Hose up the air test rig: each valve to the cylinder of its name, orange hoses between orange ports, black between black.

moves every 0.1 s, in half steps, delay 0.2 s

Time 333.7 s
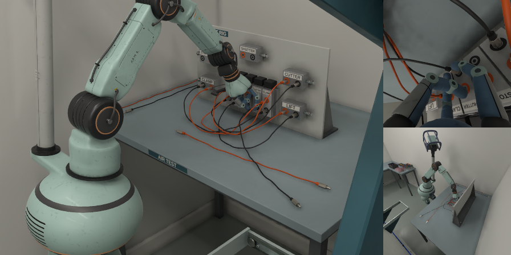C525 R545676666541590515556462573026t500528603i515509646m485509647e473564609

R491508489504506496500
R490508490504506496500
R494504494503504497500
hold
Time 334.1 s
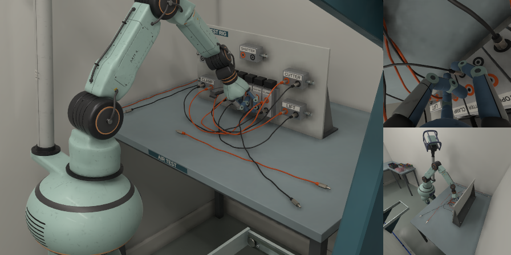C525 R544677663545588516558458570026t500528603i515509646m485509647e472563608

R500500500
hold
Ri493496500m508495499
Ri487492493m514492493
Ri486492492m514492492
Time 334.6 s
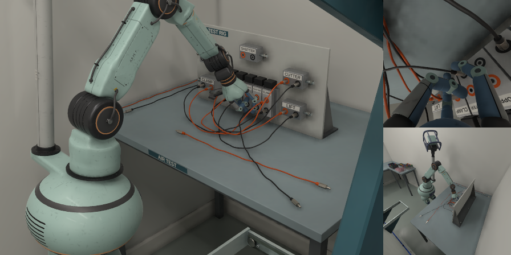C525 R543678663545588516558457569024t500528603i514508647m486508647e472563608

Ri486492491m512493492
Ri486493491m514493491
Ri485495491m514494491
Rt500500497i485495490m515495490
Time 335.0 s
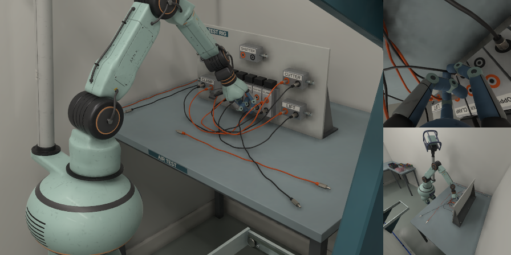C525 R544678664545588516558457569012t500528603i507502643m493502643e472563608

Ri485496490m515496490
Ri484497490m516497490
Ri483499490m517499490
Ri483500490m518500490
Rt500500501m518501490
Ri482499490
